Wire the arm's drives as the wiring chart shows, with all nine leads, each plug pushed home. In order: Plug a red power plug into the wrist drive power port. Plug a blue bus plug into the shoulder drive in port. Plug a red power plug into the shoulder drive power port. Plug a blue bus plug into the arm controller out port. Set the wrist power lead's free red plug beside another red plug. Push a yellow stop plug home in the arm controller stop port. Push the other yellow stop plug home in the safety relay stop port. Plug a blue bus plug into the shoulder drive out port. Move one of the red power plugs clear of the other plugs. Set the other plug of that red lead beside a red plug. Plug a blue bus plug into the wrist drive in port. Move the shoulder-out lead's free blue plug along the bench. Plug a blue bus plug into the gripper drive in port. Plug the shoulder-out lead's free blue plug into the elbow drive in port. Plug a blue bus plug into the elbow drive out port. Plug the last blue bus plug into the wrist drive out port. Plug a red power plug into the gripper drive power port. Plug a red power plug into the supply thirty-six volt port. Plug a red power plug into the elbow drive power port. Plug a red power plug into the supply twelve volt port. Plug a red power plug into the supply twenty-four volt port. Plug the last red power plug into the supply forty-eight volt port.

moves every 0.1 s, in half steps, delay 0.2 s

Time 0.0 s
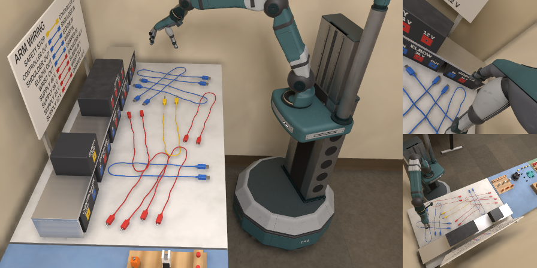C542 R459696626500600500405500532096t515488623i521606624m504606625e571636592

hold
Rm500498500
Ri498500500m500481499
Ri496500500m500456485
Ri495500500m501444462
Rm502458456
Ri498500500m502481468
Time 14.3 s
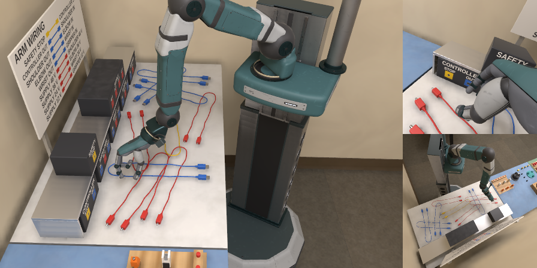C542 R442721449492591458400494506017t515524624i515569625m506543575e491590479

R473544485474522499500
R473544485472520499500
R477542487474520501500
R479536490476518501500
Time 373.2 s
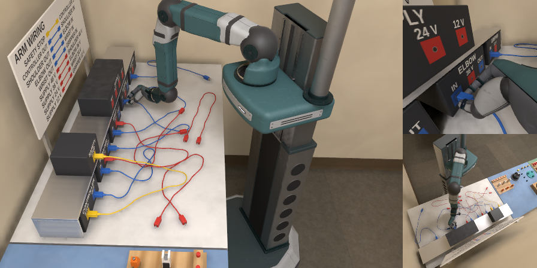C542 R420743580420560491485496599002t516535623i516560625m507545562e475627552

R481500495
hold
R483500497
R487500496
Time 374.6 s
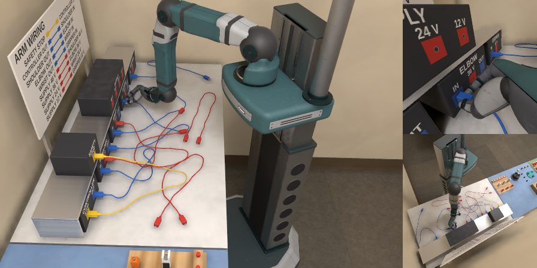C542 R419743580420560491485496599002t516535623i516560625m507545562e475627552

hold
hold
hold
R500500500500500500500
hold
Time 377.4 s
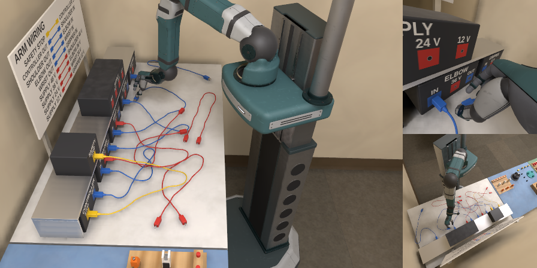C542 R430734587454589493462488592018t515524625i515569625m506543574e482606554

R491496530511464460500
R492496528510464464500
R497498517506476477500
R499498506
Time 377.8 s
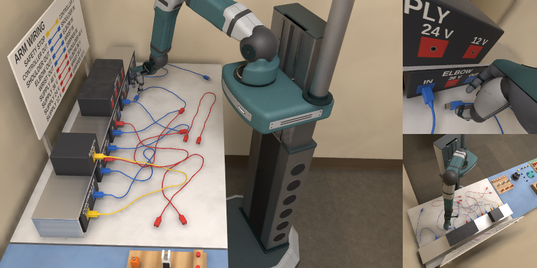C542 R429734593485599495438495578018t515524625i515569625m506543574e483603554

hold
R500498500500500500500
hold
R498502500
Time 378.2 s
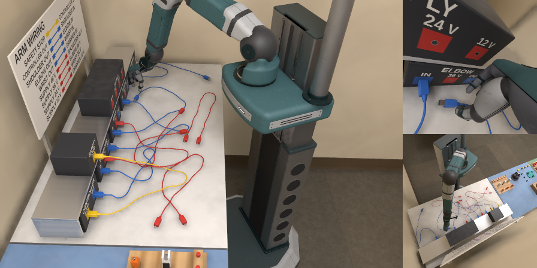C542 R429734596496600496429500571018t515524625i515569625m506543574e483602554

R494520503
R490542504500498498500
R490554504
R492552501
R496544501
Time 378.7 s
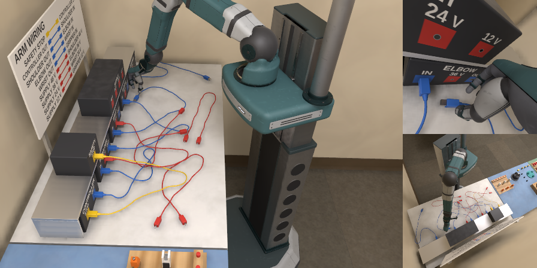C542 R428738596496600496429500570018t515524625i515569625m506543574e482606555

R500534500
R500518500
hold
hold
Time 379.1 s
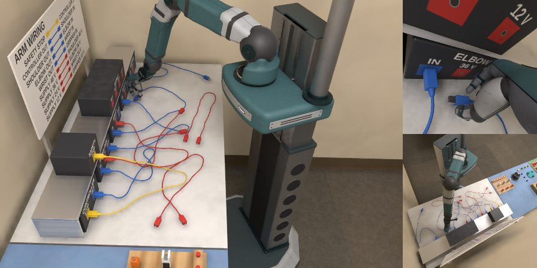C542 R427747596497600496429501570018t515524625i515569625m506543574e480615556

Rt500505500i500495500
Rt500506500
Ri500495500
Rt500505500i500495500
Rt499505500i500495500
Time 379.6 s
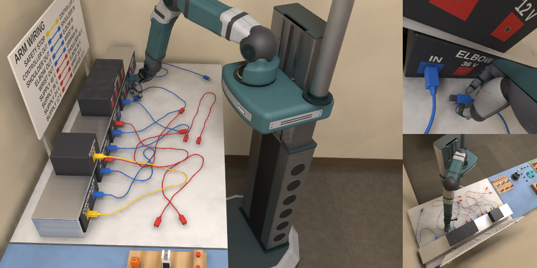C542 R427748596497600496429500570013t516527625i515566626m506543574e480616556

Rt499505500i500494500
Rt500501499i500498499
Rt501504498i501496498m500500498
Rm500500497
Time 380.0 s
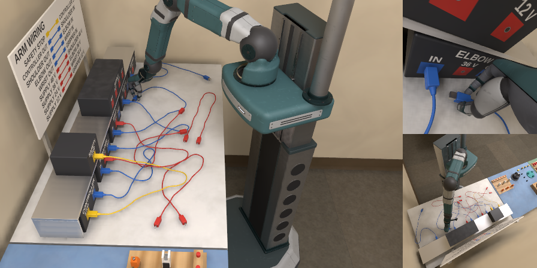C542 R427748596497600496429500570006t515531625i515562626m506543574e480616556

Rt500506499i500495499
Rm500500497
Ri501495499m500500497
hold
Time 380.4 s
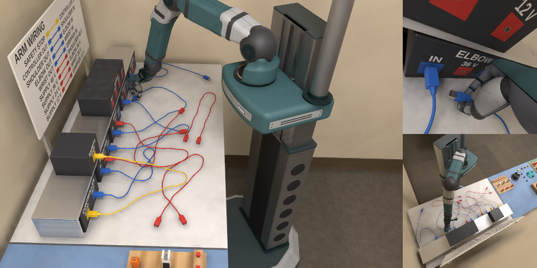C542 R427748596497600496429500570005t516532624i516561625m506543571e480616556

hold
hold
hold
R502500500500502500500
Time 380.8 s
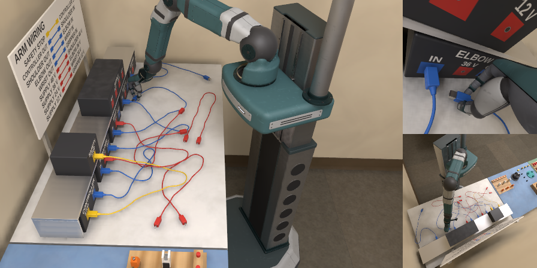C542 R427748596497600496429500570005t516532625i516561625m506543569e480616556

R509502505493516507500
R516502510487532516500
R518502511486540523500
R518504511486540525500
R516504510486540527500
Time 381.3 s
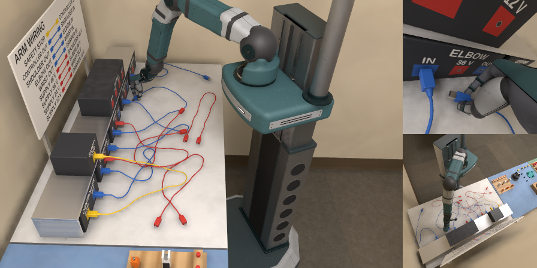C542 R428748597490599492437500578005t516532625i516561625m506543569e481616557

R515506508487538529500
R515508506489538530500
R517508505489536532500
R515510506492534536500
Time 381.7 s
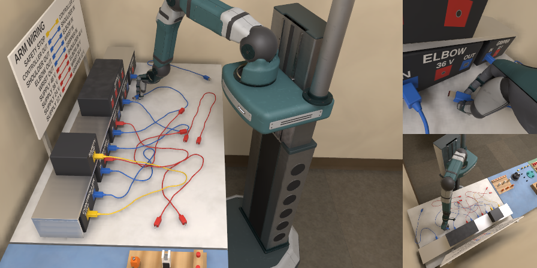C542 R430748599468594487462500593005t516532625i516561625m506543569e483617560

R515510504494532537500
R515510504496528539500
R515510504499526541500
R514512502499524545500
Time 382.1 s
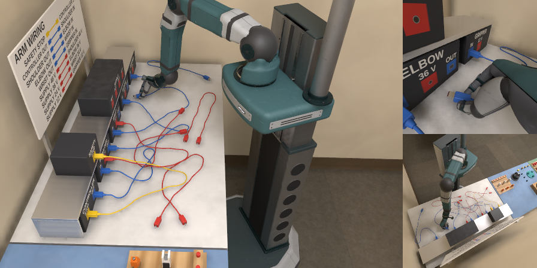C542 R432748600442581492487500599005t517532625i516560625m506543569e484622562

R512512502501520542500
R508508501501512528500
hold
R502504502
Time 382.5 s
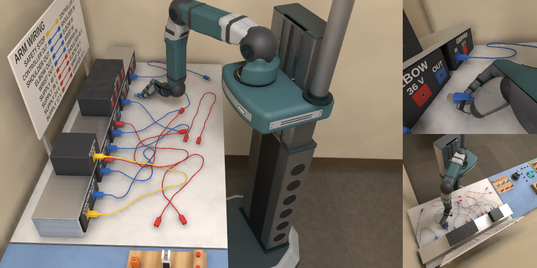C542 R434749601420560503504500600005t517532625i516560625m506543569e484632563

hold
hold
hold
R500500502t499513496i501489497
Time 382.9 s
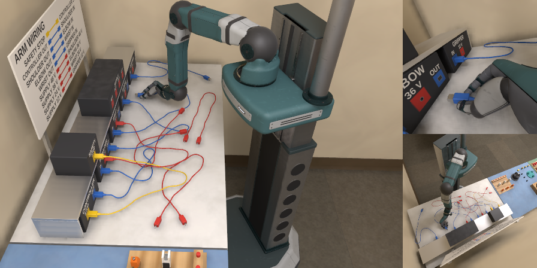C542 R434749601417556505506500600005t517532625i516560625m506543569e484635563

R502486510502500500500t500524491i503479492m500501499
R501468518502502500500t502533485i505469485m500501498
R500458522500504500500i506469484m500500497
R499462520m500500497
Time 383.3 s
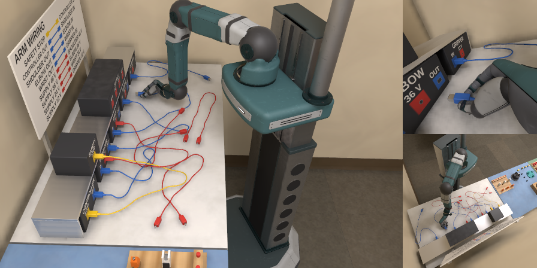C542 R435747602417556506507500600003t515534624i516559625m506544568e485634563

R500476514m500500497
hold
hold
Rt504531485m500501499
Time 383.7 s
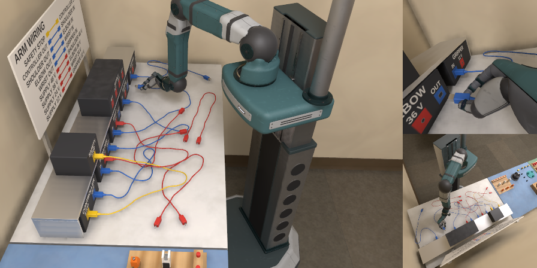C542 R434741606417556507508500600002t515534624i516559625m507544564e486627564

R499496496
R498478486500498500500
R494458475500496498500
R492444467500494498500
R492440463498494498500
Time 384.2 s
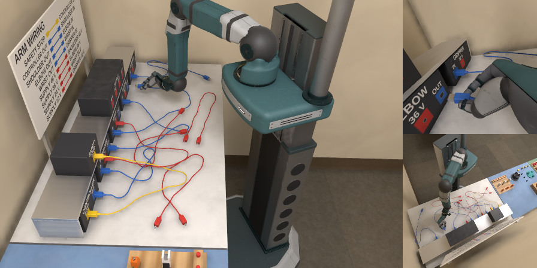C542 R434739605417556506508500600002t515535624i516559625m507545563e486625564

R490446467498494498500
R491458473500494498500
R495478485
R497492492
